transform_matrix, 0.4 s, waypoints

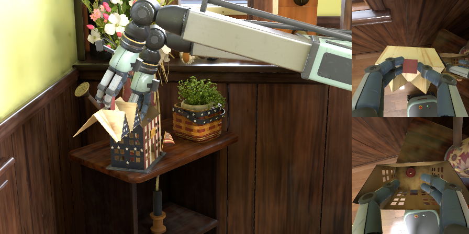R 796 -59 864, 28 1 -96, -18 -98 -6, 43, tips 0 -31 145, 12 29 146, -12 30 146. L 819 118 974, 43 -8 -90, -18 -98 0, 23, tips 0 20 144, 12 -20 146, -12 -20 146. Camera 461 1502 1361, 13 -95 -30, -99 -13 -2
right matrix: 0.941 -0.182 0.284 0.796 -0.191 -0.981 0.007 -0.059 0.277 -0.061 -0.959 0.864; gripper: 0.043; thumb: 0.000 -0.031 0.145; index: 0.012 0.029 0.146; middle: -0.012 0.030 0.146
left matrix: 0.882 -0.181 0.434 0.819 -0.164 -0.983 -0.078 0.118 0.441 -0.003 -0.898 0.974; gripper: 0.023; thumb: 0.000 0.020 0.144; index: 0.012 -0.020 0.146; middle: -0.012 -0.020 0.146

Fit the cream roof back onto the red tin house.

right matrix: 0.945 -0.182 0.272 0.788 -0.174 -0.983 -0.051 -0.060 0.277 0.001 -0.961 0.900; index: 0.012 0.030 0.146; middle: -0.012 0.029 0.146
left matrix: 0.883 -0.181 0.434 0.819 -0.164 -0.983 -0.077 0.118 0.441 -0.003 -0.898 0.974; gripper: 0.008; thumb: 0.000 -0.008 0.131; index: 0.012 0.002 0.137; middle: -0.012 0.002 0.137
